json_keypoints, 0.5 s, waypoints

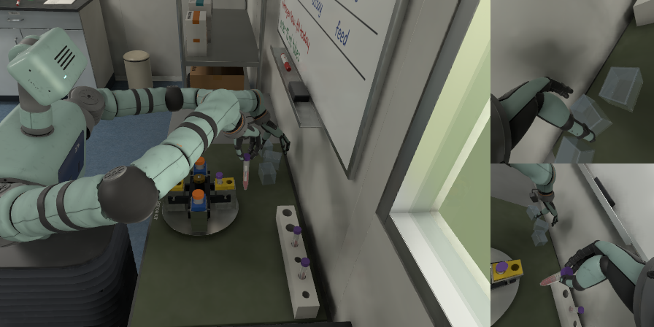R 591 3 272, 1 0 -100, 82 58 1, 13, tips 13 25 104, 18 51 105, 4 50 105. L 716 288 89, 0 0 -100, -95 30 0, 80, tips 12 7 104, 18 -86 105, 3 -85 105. Base. Camera 520 -719 801, 8 79 -61, 100 -6 4
{"right": {"points": [590.6, 2.6, 391.6, 578.1, -6.8, 271.5, 604.7, 11.9, 271.7], "thumb": [12.8, 25.5, 104.3], "index": [18.1, 51.4, 105.5], "middle": [3.6, 49.9, 105.1]}, "left": {"points": [716.2, 288.4, 208.5, 668.6, 303.4, 88.6, 763.5, 273.2, 88.4], "thumb": [12.4, 6.8, 104.3], "index": [17.9, -85.9, 105.4], "middle": [3.1, -85.0, 105.4]}, "base": [0.0, 0.0, 0.000]}

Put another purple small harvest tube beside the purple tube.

{"right": {"points": [548.0, 64.3, 372.7, 540.8, 57.8, 252.7, 555.0, 72.1, 252.7], "thumb": [15.4, 45.5, 97.2], "index": [16.9, 37.2, 100.3], "middle": [4.1, 42.9, 102.0]}, "left": {"points": [716.2, 288.9, 208.3, 668.7, 303.7, 88.4, 763.4, 273.6, 88.3], "thumb": [12.4, 7.0, 104.7], "index": [17.9, -85.9, 105.6], "middle": [3.1, -85.2, 105.4]}, "base": [0.1, -0.1, 0.000]}
